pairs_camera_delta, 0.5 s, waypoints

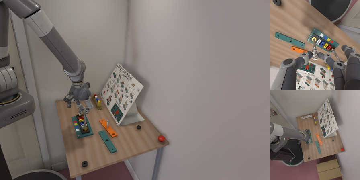R -291 109 1000, -2 78 62, -83 -36 43, 15, tips 0 -20 175, 30 94 176, 0 18 177, -30 94 177. Base. Camera 1543, 9 -88 -46

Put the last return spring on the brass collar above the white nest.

position x=-1 y=+10 z=+5 rotation rx=-0.2 ry=+0.1 rz=-0.3 grip=-15 thumb thumb_x=+0 thumb_y=+8 thumb_z=-3 index index_x=+0 index_y=+0 index_z=+0 middle middle_x=+0 middle_y=-13 middle_z=-5 ring ring_x=+0 ring_y=+0 ring_z=+0 | base forward=+0 left=+0 turn_left=+0.0
